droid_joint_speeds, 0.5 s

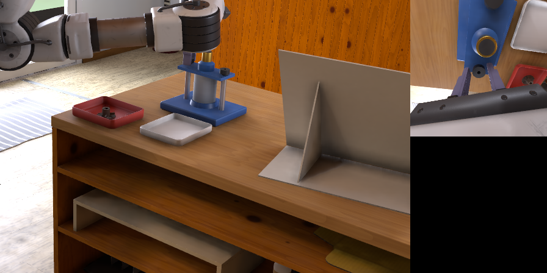R joints 27 96 -81 96 97 -98 -69, 726 194 132, -1 1 -100, -65 -76 0, 35. Torso joints 587. Base. Camera -37 -1320 608, 44 81 -38, 89 -45 7

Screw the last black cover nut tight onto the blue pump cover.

[-0.01, -0.03, 0.03, -0.01, -0.02, -0.04, -0.47, 0.89, -0.001, 0.000, 0.000, 0.000]
